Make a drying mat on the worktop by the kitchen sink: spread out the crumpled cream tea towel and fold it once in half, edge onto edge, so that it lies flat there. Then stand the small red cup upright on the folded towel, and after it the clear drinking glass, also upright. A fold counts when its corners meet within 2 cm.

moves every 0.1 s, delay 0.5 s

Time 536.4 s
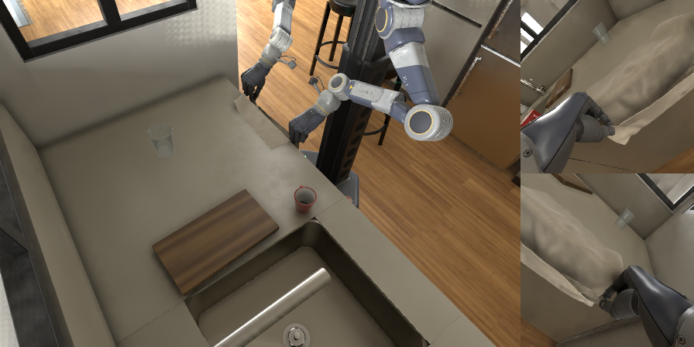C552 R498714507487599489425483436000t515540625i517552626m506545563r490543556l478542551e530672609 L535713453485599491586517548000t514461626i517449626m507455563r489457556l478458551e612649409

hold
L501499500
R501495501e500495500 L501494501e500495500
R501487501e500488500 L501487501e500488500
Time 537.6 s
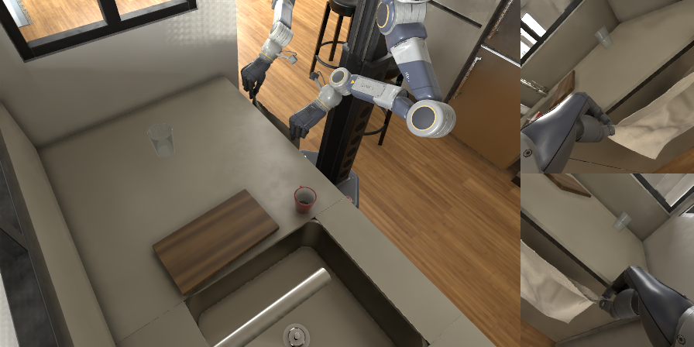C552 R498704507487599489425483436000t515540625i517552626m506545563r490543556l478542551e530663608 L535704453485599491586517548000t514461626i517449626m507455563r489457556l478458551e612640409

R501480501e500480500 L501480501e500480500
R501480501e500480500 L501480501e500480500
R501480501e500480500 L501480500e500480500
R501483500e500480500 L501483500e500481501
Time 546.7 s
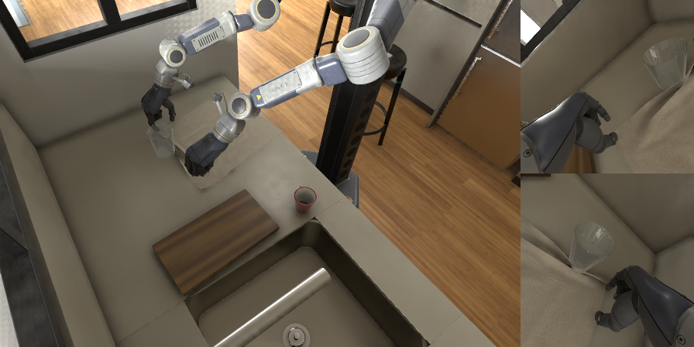C552 R425694457508599507426510434028t515517624i515576625m506544574r490540566l478539560e507628508 L462688401489599494586513549013t515473625i515433625m506456575r490460566l478461560e559600412

L501499502
hold
hold
hold
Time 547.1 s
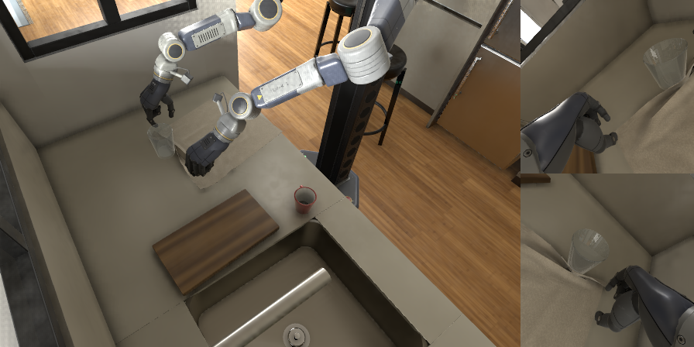C552 R425692457508599507426510434028t515517624i515576625m506544574r490540566l478539560e508627508 L462688401489599494586513549013t515473625i515433625m506456575r490460566l478461560e559600412

R501499502
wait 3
Le500506501
L501499502e506516501
Le510524502
Le510527504
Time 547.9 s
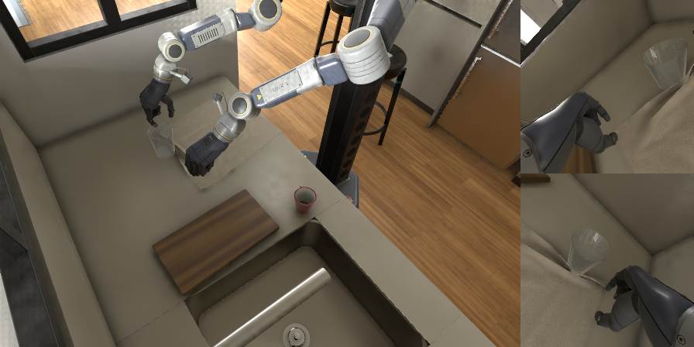C552 R425692457508599507426510434028t515517624i515576625m506544574r490540566l478539560e508628508 L462687401489599494586513549013t515473625i515433625m506456575r490460566l478461560e559600412

Le509527506
Le508526507
Le507526509
Le505526512
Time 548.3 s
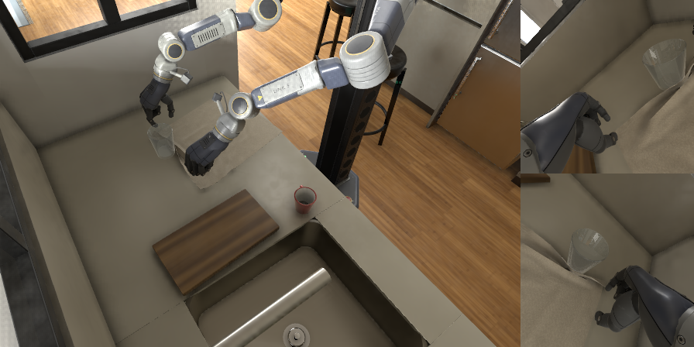C552 R425692457508599507426510434028t515517624i515576625m506544574r490540566l478539560e508627508 L462687401489599494586513549013t515473625i515433625m506456575r490460566l478461560e562606412

Le503524513
Le502522514
Le501522516
Le499521518
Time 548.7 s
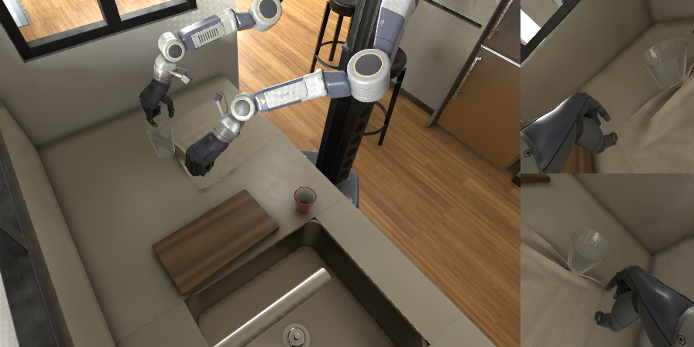C552 R425692457508599507426510434028t515517624i515576625m506544574r490540566l478539560e508628508 L462687401489599494586513549013t515473625i515433625m506456575r490460566l478461560e567617414

Le498519518
Le497517518
Le496515519
Le495514519
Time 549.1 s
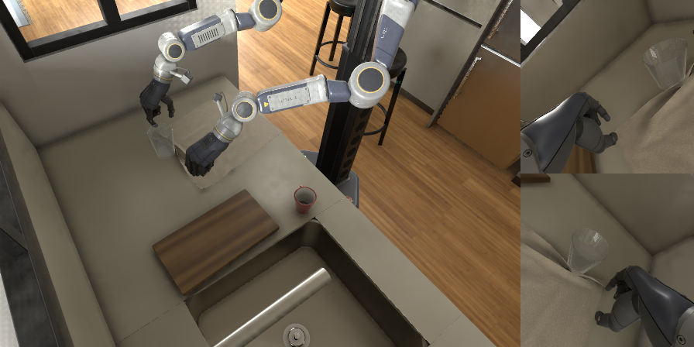C552 R425692457508599507426510434028t515517624i515576625m506544574r490540566l478539560e508628508 L462687401489599494586513549013t515473625i515433625m506456575r490460566l478461560e569628420

Le494512519
Le493511519
Le492509519
Le491508519
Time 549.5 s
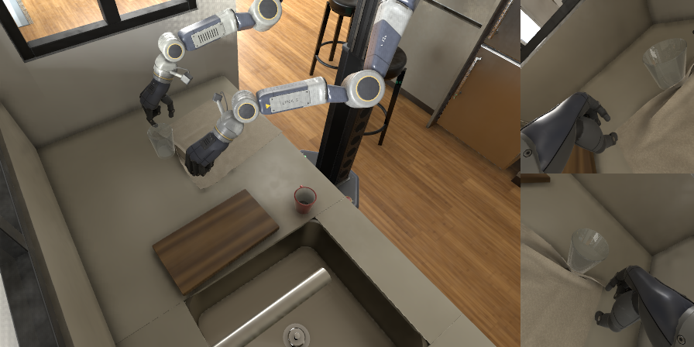C552 R425691457508599507426510434028t515517624i515576625m506544574r490540566l478539560e508627508 L462687401489599494586513549013t515473625i515433625m506456575r490460566l478461560e569636428

Le491506519
Le490504518
Le492503514
hold
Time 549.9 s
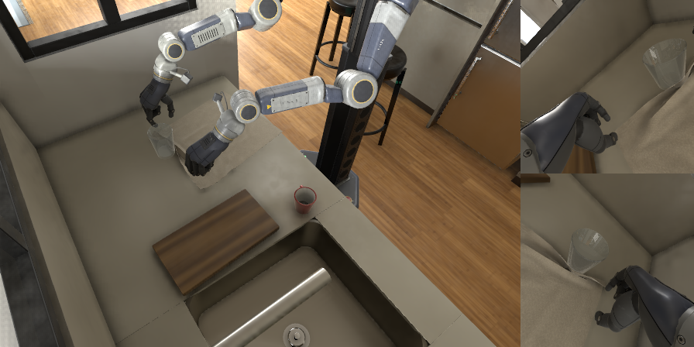C552 R425692457508599507426510434028t515517624i515576625m506544574r490540566l478539560e508628508 L462687401489599494586513549013t515473625i515433625m506456575r490460566l478461560e567641437

L501499500
hold
hold
hold
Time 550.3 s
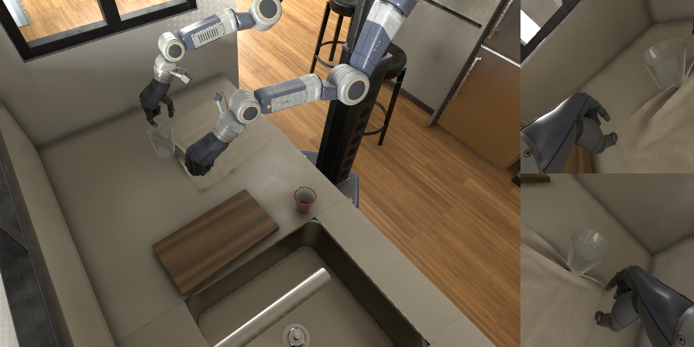C552 R425692457508599507426510434028t515517624i515576625m506544574r490540566l478539560e508627508 L462687401489599494586513549013t515473625i515433625m506456575r490460566l478461560e564644445

hold
Re495502505
Re493506510
Re492507511
Re492506511
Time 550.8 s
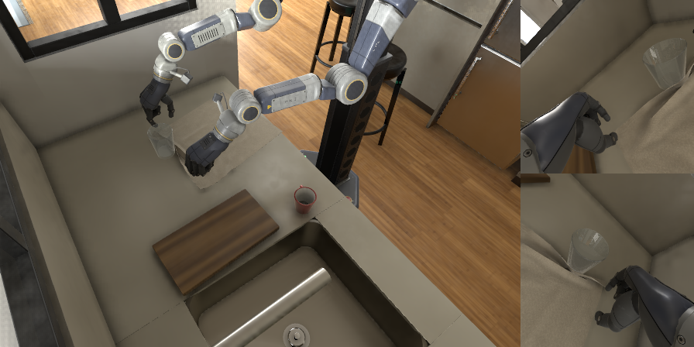C552 R425692457508599507426510434028t515517624i515576625m506544574r490540566l478539560e508628508 L462688401489599494586513549013t515473625i515433625m506456575r490460566l478461560e564644445

Re491506511
Re491505511
Re491503510
hold
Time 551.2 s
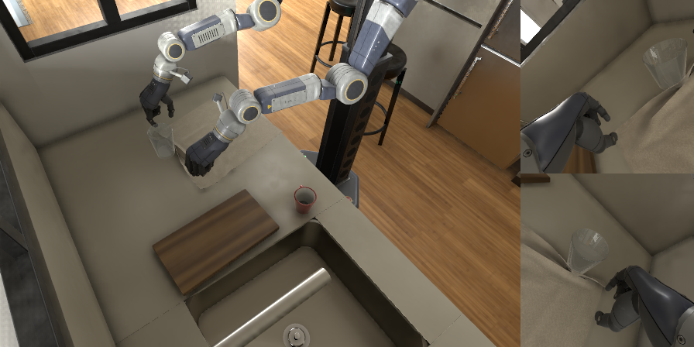C552 R425691457508599507426510434028t515517624i515576625m506544574r490540566l478539560e506630511 L462687401489599494586513549013t515473625i515433625m506456575r490460566l478461560e564644445

hold
hold
R505497503 L506498505501500499500t500504500i500496500
R509495507500501500500 L512497511501500497500t500510500i500491500
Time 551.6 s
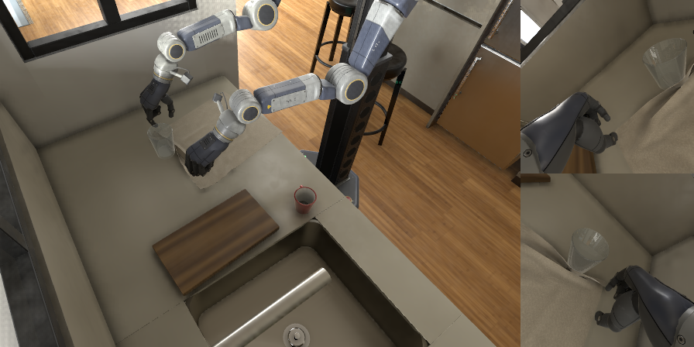C552 R425691457508599507426510434028t515517624i515576625m506544574r490540566l478539560e504633516 L462687401489599494586513549013t515473625i515433625m506456575r490460566l478461560e564644445

R515493512 L521496519502501495500
R520491517500501500500 L529494526504502493500
R524489520500502500500 L534494530505502491500
R526489522 L537494533505502491500
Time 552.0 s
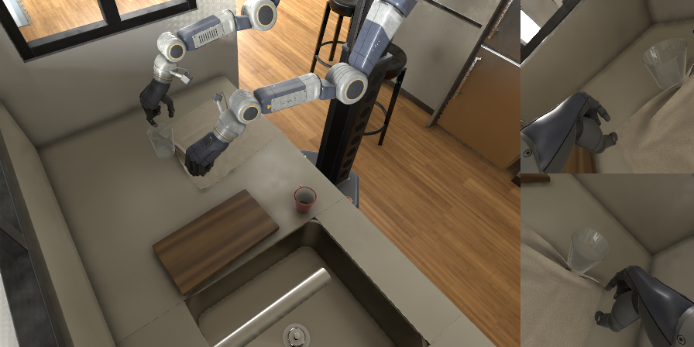C552 R426691458508599507426510434028t515517624i515576625m506544574r490540566l478539560e504634516 L463687402490599495586511549016t515475625i515431625m506456575r490460566l478461560e564644445

R528493524500502499500 L537496534504502492500
R529496527501502499500 L537499535503501494500
R532499530501502500500 L537502536502501496500
R534502533500502500500 L537504536502502498500
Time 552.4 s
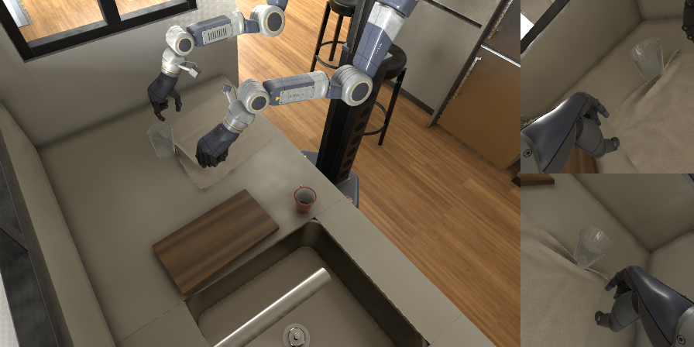C552 R433688464508600506424510435028t515517624i515576625m506544574r490540566l478539560e513642520 L474685412499600499588501548027t515482625i515424625m506456575r490460566l478461560e571649450

R535504535500502499500 L537504536501502499500
R536504536500503499500 L537505537500502499500
R536504535 L537506537
R535505535500502500500 L536506536500501499500
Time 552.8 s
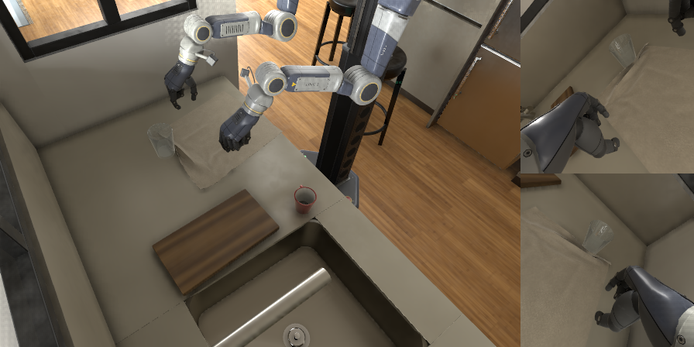C552 R446686475508599507422510438028t515517624i515576625m506544574r490540566l478539560e525651530 L491685427508600504588492546027t515483625i515424625m506456575r490460566l478461560e582655458

R533504532500503500500 L534505533500502500500
R529503529 L530504530
R522503521501501499500 L522503522
R514502513 L514503513
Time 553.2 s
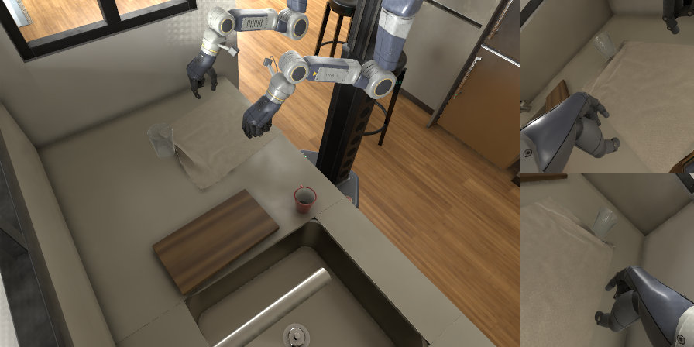C552 R462687490508600506420510441028t515517624i515576625m506544574r490540566l478539560e536658549 L507687443508600504589491544027t515483625i515424625m506456575r490460566l478461560e597659472

R506501506 L507502506
hold
hold
hold
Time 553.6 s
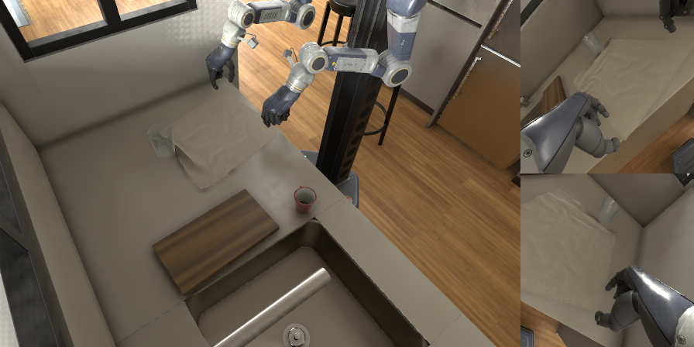C552 R474689503508600506418510443028t515517624i515576625m506544574r490540566l478539560e543658568 L520689456508600504590491542027t515483625i515424625m506456575r490460566l478461560e612657483

hold
hold
hold
L502500500
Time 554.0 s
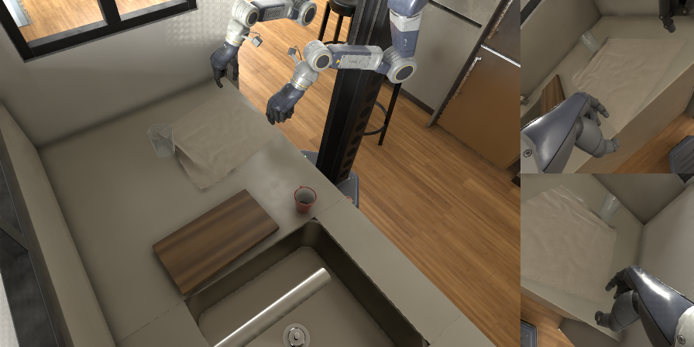C552 R475689504509599506418511443028t515517624i515576625m506544574r490540566l478539560e544658571 L521690457508600504590491542027t515483625i515424625m506456575r490460566l478461560e614656485

hold
hold
L501499500500501500500
hold
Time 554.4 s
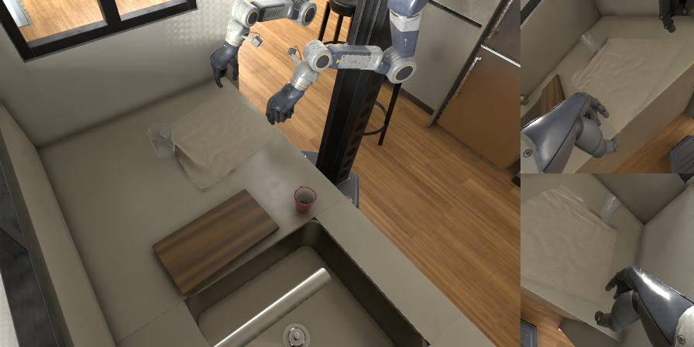C552 R475689504509599506418511443028t515517624i515576625m506544574r490540566l478539560e544658571 L521690457509600504590491542027t515483625i515424625m506456575r490460566l478461560e614656485

R500503500 L500503500500500500500
R498508499 L500508499
R497513498 L500513497
R496517497 L500518496
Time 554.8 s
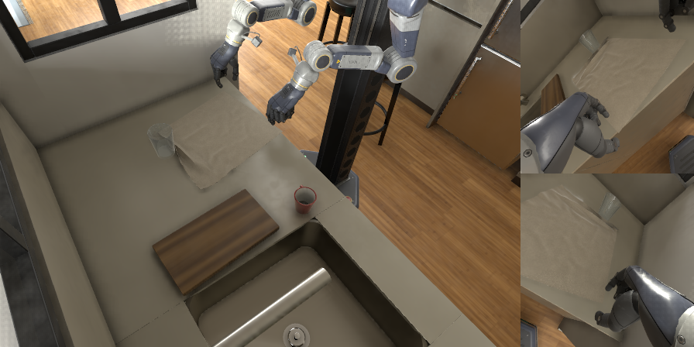C552 R475689504509599506418511443028t515517624i515576625m506544574r490540566l478539560e544658571 L522690457509600504591490541027t515483625i515424625m506456575r490460566l478461560e614656485

R496517497 L501517497
R498513499 L501513499
R500508500 L501508500
R501505501 L501505500
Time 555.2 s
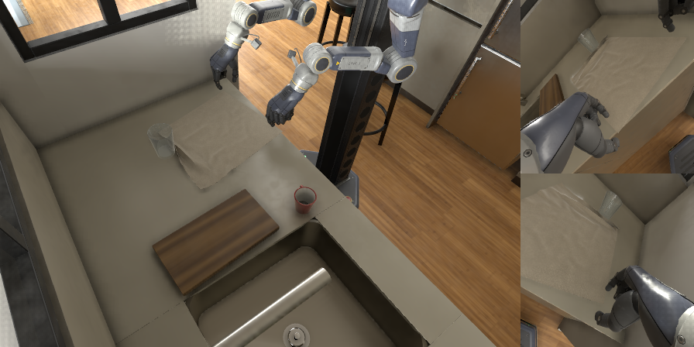C552 R474693504509599506418511443028t515517624i515576625m506544574r490540566l478539560e544658570 L521693456509600504590490542027t515483625i515424625m506456575r490460566l478461560e614656485

R504503501 L502503500
R508502502500499500500 L505502499
R514502503500498500500 L509502497500499499500i500499500
R520502504500496499500 L512502495
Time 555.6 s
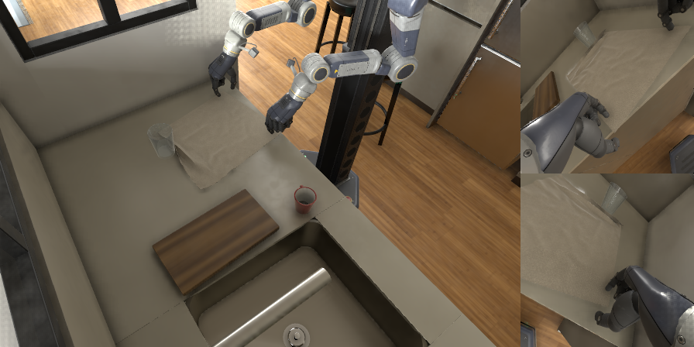C552 R473699503509599506418511443028t515517624i515576625m506544574r490540566l478539560e544658570 L521699455509600504590490542027t515483625i515424625m506456575r490460566l478461560e614656486

R525502505501495499500i500498500 L514502494500499499500
R527502505501495499500i500497500 L515502494i499499501
R527502505500495499500e500494524 L515502494501498499500
R526502505500495499500 L515502494
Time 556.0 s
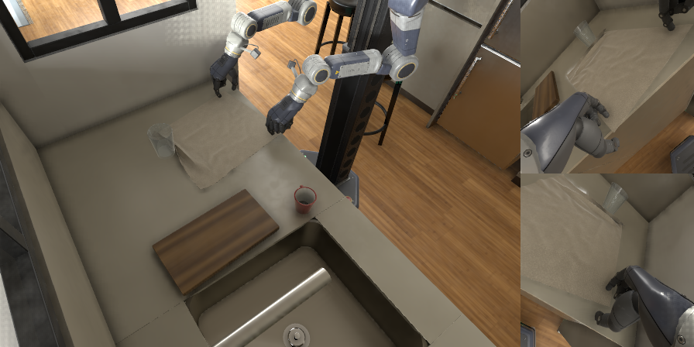C552 R476699503508600506419509442029t515517624i515578625m506544574r490540566l478539560e544657573 L522699454508600504590491542027t515483625i515424625m506456575r490460566l478461560e615655487

R522502504501496499500i501497500 L513503495500499499500
R517502503501497499500i501497500 L510503496500499499500
R511502502501498499500i501496500 L508503497
R506502501
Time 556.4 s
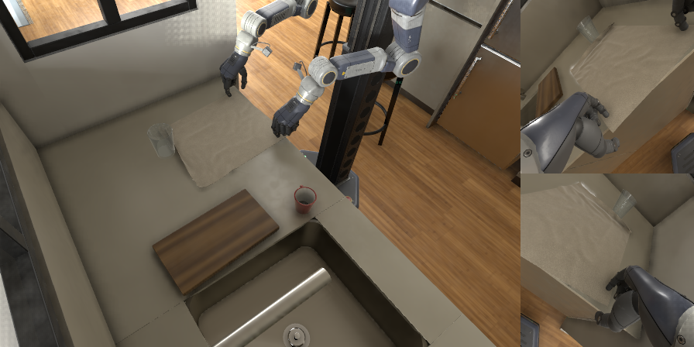C552 R487699505507600506424509435028t515517624i514578625m506544574r490540566l478539560e546655583 L528699451508600504589491544028t515483625i515423626m506456575r490460566l478461560e618654490

Li500501500
Ri501497500 Li500501499
Li500502499
hold
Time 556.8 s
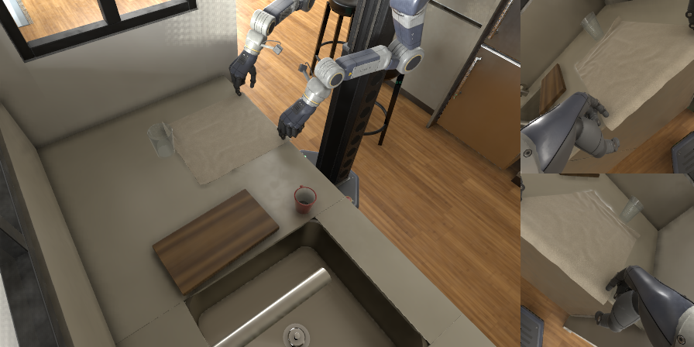C552 R492699506507600506426509433028t515517624i515577625m506544574r490540566l478539560e546653589 L531699450508600504589491545028t515483625i515423626m506456575r490460566l478461560e620653493

hold
Ri501498500
R502501501
R503499501499500501500 L502499500499500502500
R503496502497500503500 L502497500498500504500i500501501
R502495502497500503500i500501500e506496507 L502496501i500500501
Re510499498 L501497501499500501500
Ri499502500e511501493
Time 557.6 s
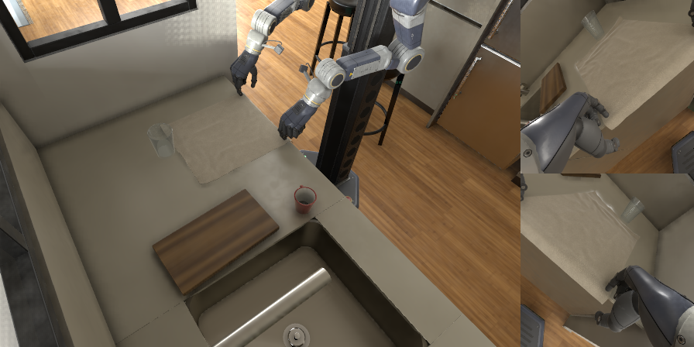C552 R493699506507600506427510433027t515517624i515576625m506544574r490540566l478539560e546653589 L531700450508600504589491545028t515483625i515424625m506456575r490460566l478461560e620653493

Re511501492
Re511501492
R502500501498500503500t500494500i500506500 L502500501499499503500t500506500i500494500
R504501504493500508500e515489517 L506501502496499509500
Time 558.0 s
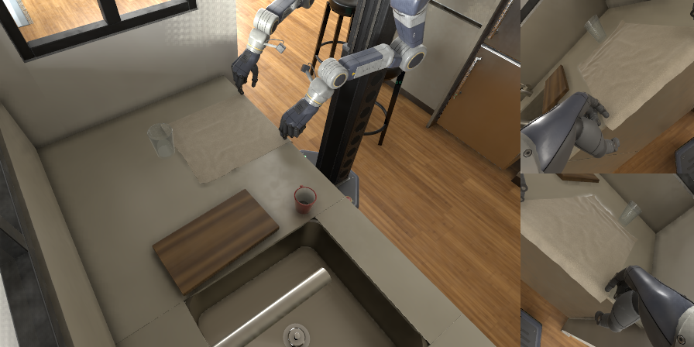C552 R493698507504600503426505433027t515517624i516575625m506544574r490540566l478539560e548652591 L532699450504600502589495545028t515483625i515424626m506456575r490460566l478461560e622652494

R506502508490500511500i500505500 L509501504493499514500
R508502510488500513500 L511502506491499516500
R508503509487500513500 L511503505491498516500
R506505507488500513500 L509505503492499516500
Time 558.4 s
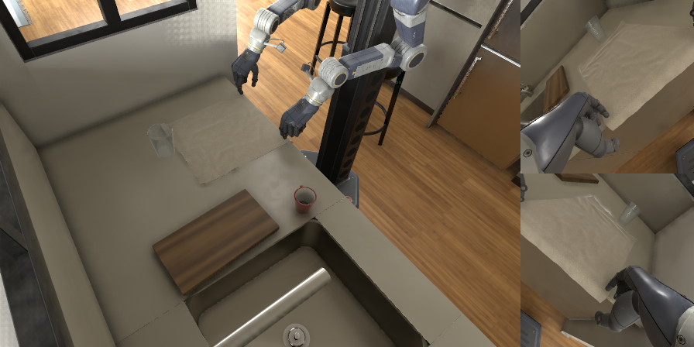C552 R493698506503600503426504433028t515517624i515576625m506544574r490540566l478539560e553651589 L531698450504600501589496545028t515483625i515424626m506456575r490460566l478461560e623651495

R503505503488500513500 L505506501492499516500
R502506499488499513500 L501506499491499516500
R501507498488499513500 L499507498491500516500
R499507498487500513500 L499507499491500516500
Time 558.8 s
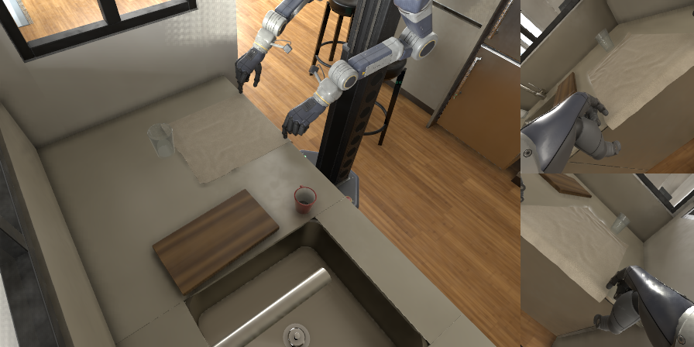C552 R495699510484598485428478434036t515511624i515582625m506544574r490540566l478539560e563643599 L535699451481598489586522546036t515488625i515418626m506456575r490460566l478461560e635642504

R498507498487500513500 L498507498491500516500
R497507499487500513500 L498507499492500516500
R497506500488500513500 L498506499492500515500
R498505500491500511500 L498505499493500512500
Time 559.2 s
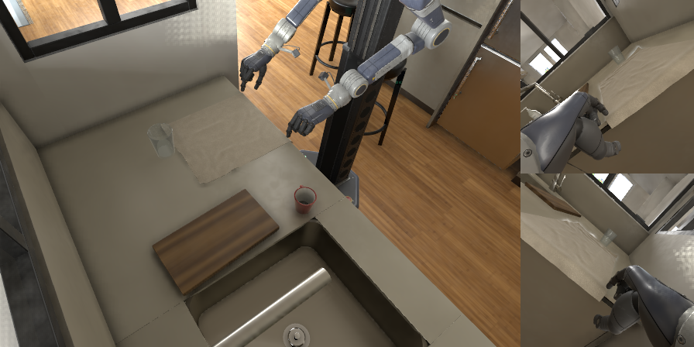C552 R495701510468590471434457439037t515511624i515582625m506544574r490540566l478539560e581638589 L535702451461590478579544543036t515488625i515418626m506456575r490460566l478461560e640638504

R498504498494500507500 L497504500496500508500
R499502495 L495502501498500504500
R497501493 L492501499
R493501492 L490501496
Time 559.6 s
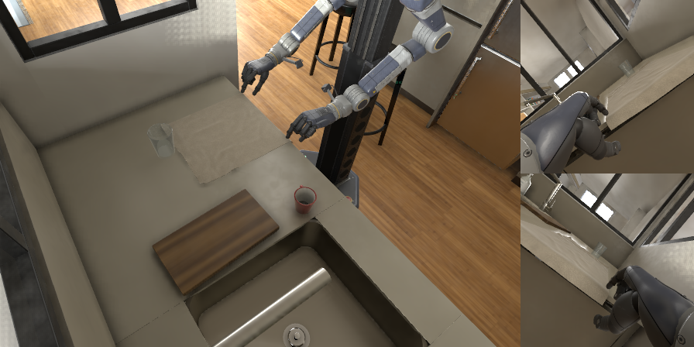C552 R494704508451575455445434449037t515511624i515582625m506544574r490540566l478539560e586640575 L534704450441574468565567536036t515488625i515418626m506456575r490460566l478461560e638641500

R490500491 L488500494
R488500491 L487500492
R488500492 L488500492
R490500493 L490500493
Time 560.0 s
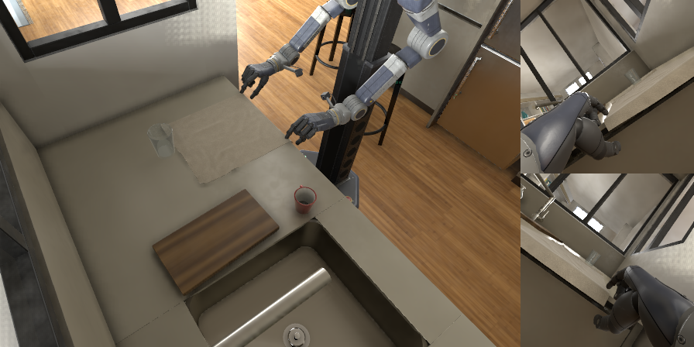C552 R493705507445567450451426455037t515511624i515582625m506544574r490540566l478539560e584642572 L532705450434566464558575532036t515488625i515418626m506456575r490460566l478461560e635644499

R493499496t500504500i500498500 L494499495t500497500i500501500
R498498499t500509500i500492500m500500499r500500499l500500499 L499498499t500491499i500506499m500500498r500500499l501499499
R502498501t500505500i500495500m500500501r500499500l501500500 L501497501t500495500i500504500m500500499r500500501l501500500
R503498502t500504500i500496500m500500501r500499500 L502497502i500502500r500500501
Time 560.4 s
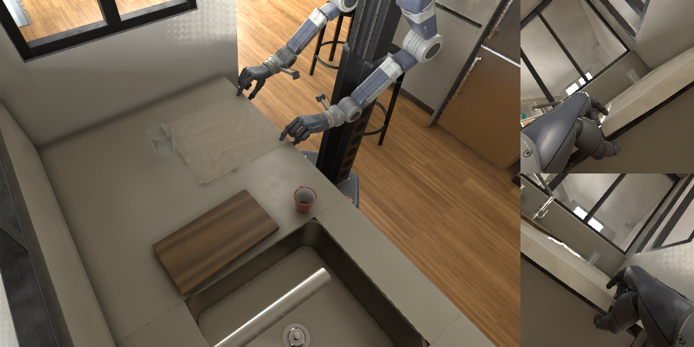C552 R489705503445567450451426455037t515511624i515582625m506544574r490540566l478539560e580645571 L527706447434566464558575532036t515488625i515418626m506456575r490460566l478461560e632647497

R502497502t500501500i500497500r500500501 L503497502t500494499i500506499m500500499r500500499l500500499
R502497502t500502500i500496500m500500499r500501500 L503498502t500501500i500502500m500500501r501500500l500499500
R502497503t501508499i501491499m500500497r500501498l500501498 L503498501t500495499i500506499m500500499r500500499l500500499
R503497503t500501500i500499500m499500500r499500500l499500500 L503497502t500500501i500501500m500500501r500500501l500500501
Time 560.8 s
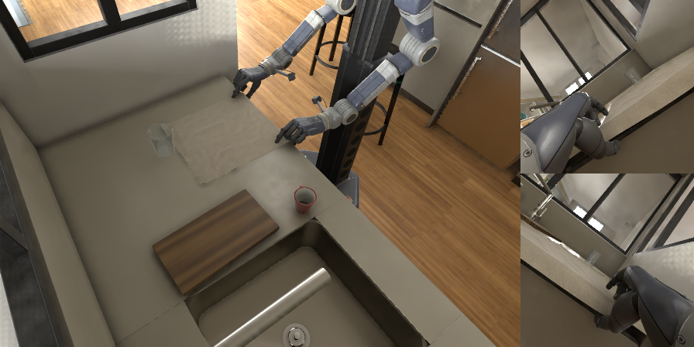C552 R486705501445567450451426454029t515517624i515578626m506544574r490540566l478539559e579646570 L525705445434566464558575532029t515483624i515422625m506456574r490460565l479461559e631647496

R504498503t500504499i500495499m500500501r500500499l499500500 L504497503t500497500i500504500
R504498503t499500500i499499500r500500501l500500501 L504497503t500497501i500503501
R504498503t499503500i499496500 L504498503t500496500i500504500
R504497503 L504498503t500496500i500505500
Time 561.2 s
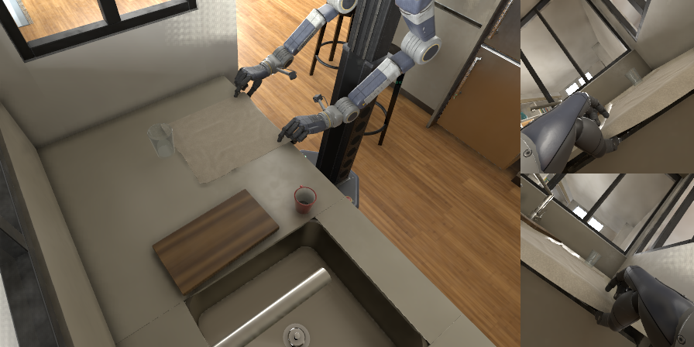C552 R487704502445567450450426454024t515519624i515573625m506543574r490540566l479539559e580645571 L526704446434566464558575532025t515481624i515425625m506456574r490460566l479461559e632646497

R504497503t500503500i500496500 L504497503t500495500i500505500
R503498503t500503500i500495500 L504497502t500495500i500504500
R502498503t500503500 L503498502t500495500i500505500
R502497502t500503500i500495500 L502497502t500495500i500505500
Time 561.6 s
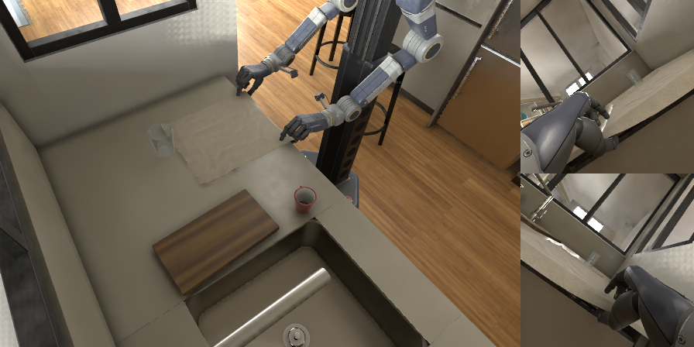C552 R489703503445567450451426454018t515523624i515569625m506543574r490540565l478539559e582643572 L527703446434566464558575532020t515477625i515429626m506456574r490460566l478461560e634645498

R502497502t500503500i501495500 L502497502t500496500i500505500
R503497503t500503500i501495500 L503497502t499495500i500505500
R504497503t500503500i501495500 L504497503t499495500i500505500
R504496503t500503500i500495500 L505497503t500495500i501506500
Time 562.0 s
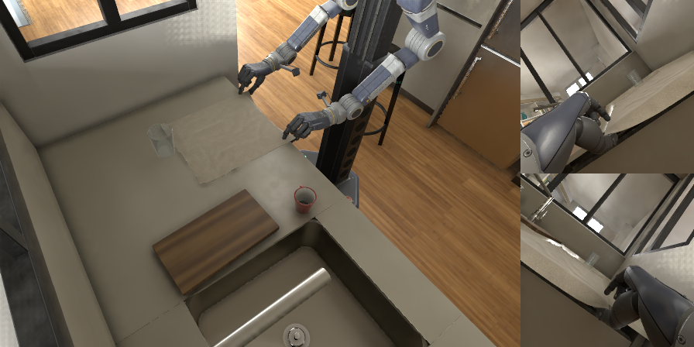C552 R490702504445567450451426454013t515526624i515565625m506543574r490540566l478539559e583642573 L529702447434566464558575532012t515472625i515434625m506456574r490460566l478461560e635644498

R503497502t500503500i500495500 L504497502t500495500i501506500
Rt500504500i500495500 Lt500495500i501506500
Ri501495500 Lt500495500i501506499
Rt500504500i501495499 Lt500494500i501506499
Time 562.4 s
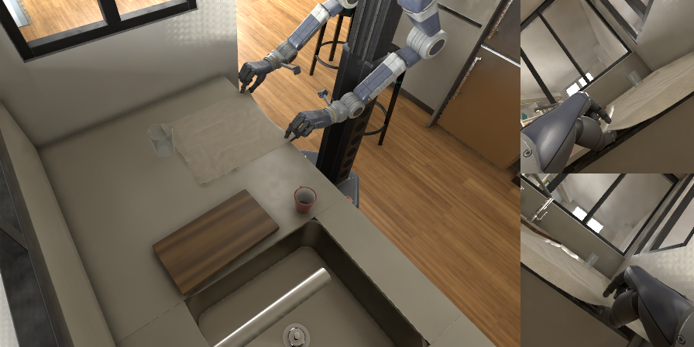C552 R492701506445567450450426454006t515530624i516558625m506543574r490540566l478539559e585641574 L530701448434566464558575532002t515465625i516441626m506456574r490460566l478461560e637643499

R500500501t500504500i501494498 Lt500493499i501507498
Lt500492499
Rt500506500 Lt501491497i501508498r500500499
Rt501508498i501493498 Lt501484494i502515495m500500497r500500497l501500497
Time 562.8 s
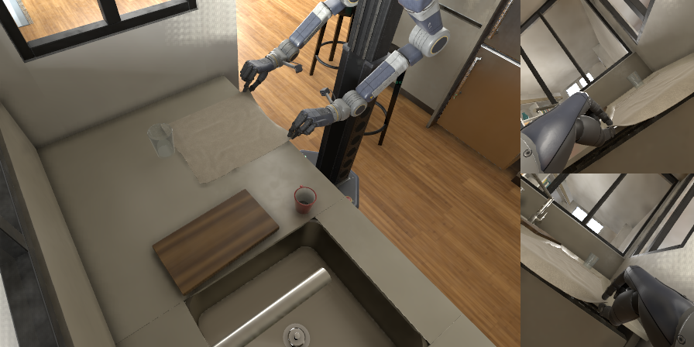C552 R492700506445567450451426454000t515534624i516553626m506543574r490540566l478539559e585640574 L532700449434566464558575532000t515461625i516446626m506456574r490460566l478461560e637642500

Rt501515495i502487495m500500497r500500497l501500498 Lt503476491i504523490
Rt502520492i503482491 Lm500500497r500500497
Rm500500497r500500497l501500497 Lm500500497r500500497l501500497
R499500499m500500497r500500497 L499500500m500500497r500500497
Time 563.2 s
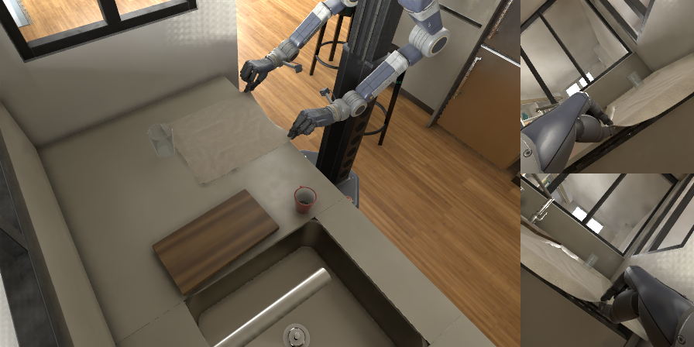C552 R492700506445567450451426454000t515534625i517548624m506543574r490540566l478539559e585640574 L531700449434566464558575532000t514461626i517447626m506456574r490460566l478461560e637642500

Rm500500497l501500498 Lm500500497r500500497
Ri502483492m500500497r500500497l500500498 L499500500m500500497r500500497l500500498
R500500500m500500497l500500498 Lm500500497l500500498
Rm500500497r500501497l500500498 Lm500500497r500499497l500499498
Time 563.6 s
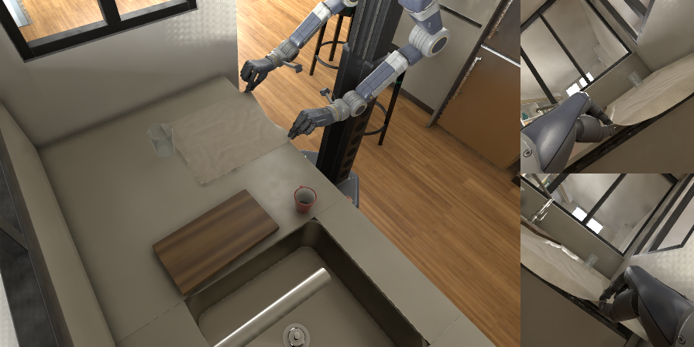C552 R492700506445567450451426454000t513537624i519547624m506544571r490540563l479539557e585640574 L531700449434566464558575532000t514460626i516447626m506456570r490460562l479461556e637642500

Rm500500497l500501498 Lm500500497
R501500500t505518494m500500497r500501498l500501498 L501500501l500499499
R503499502m500501498r500501498 L503499503m500499498r499499499l500499499
R507497505m500501498l500501499 L507497505
